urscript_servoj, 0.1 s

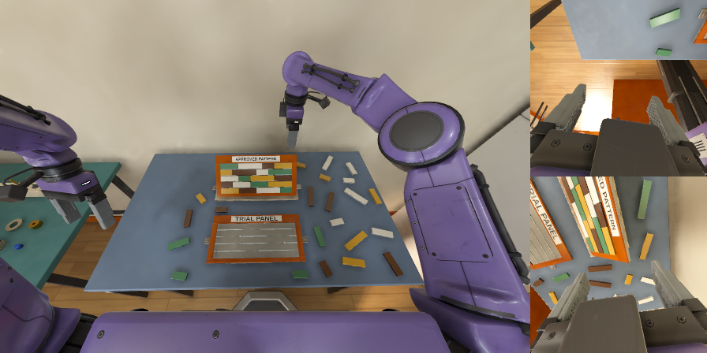R joints 118 2 44 46 -9 -100 -27, 640 -92 261, 0 0 -100, 100 -5 0, 94. L joints 161 -2 -34 115 22 -83 -20, 314 434 258, -41 1 -91, -16 -98 6, 94. Torso joints 817. Base. Head 0 52. Camera 126 0 666, 62 0 -79, 0 -100 0
servoj([2.0519, 0.0331, 0.7722, 0.7950, -0.1499, -1.7458, -0.4799]) # right
rq_move(0) # right
servoj([2.8082, -0.0346, -0.5912, 2.0151, 0.3840, -1.4407, -0.3431]) # left
rq_move(0) # left
set_torso([0.817])
set_base([0.000, 0.000, 0.0000])
set_head([0.0005, 0.9023])

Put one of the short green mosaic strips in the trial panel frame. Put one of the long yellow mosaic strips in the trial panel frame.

servoj([2.0532, 0.0342, 0.7723, 0.7968, -0.1498, -1.7457, -0.4797]) # right
servoj([2.7291, 0.0760, -0.3012, 2.1643, 0.0509, -1.2514, -0.2721]) # left
set_base([0.000, 0.000, 0.0001])
